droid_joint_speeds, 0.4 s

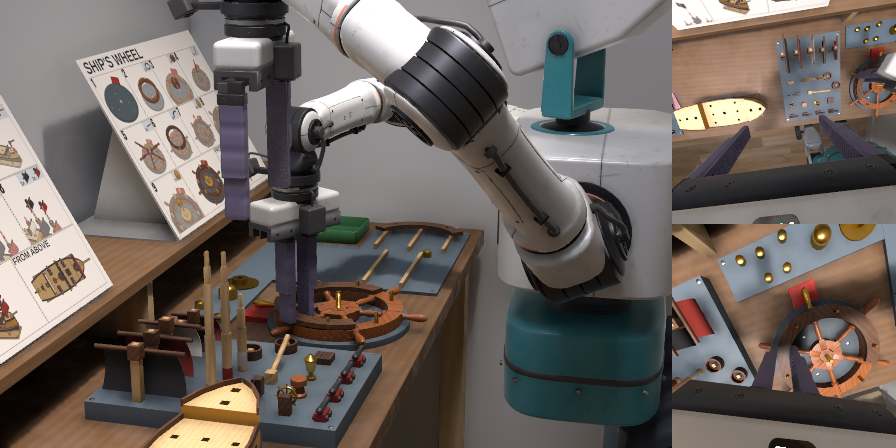R joints 103 16 -95 93 -77 88 -73, 436 -21 36, 0 0 -100, -51 -86 0, 23. L joints 155 46 -121 90 132 -110 39, 380 290 289, 0 0 -100, 0 -100 0, 128. Torso joints 213. Base. Camera 1 1392 584, 25 -93 -27, -97 -26 -1

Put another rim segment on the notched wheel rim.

[-0.01, 0.00, -0.01, 0.00, -0.01, -0.01, 0.00, 0.71, 0.00, 0.00, 0.00, 0.00, 0.00, 0.00, 0.00, 0.00, 0.000, 0.000, 0.000, 0.000]
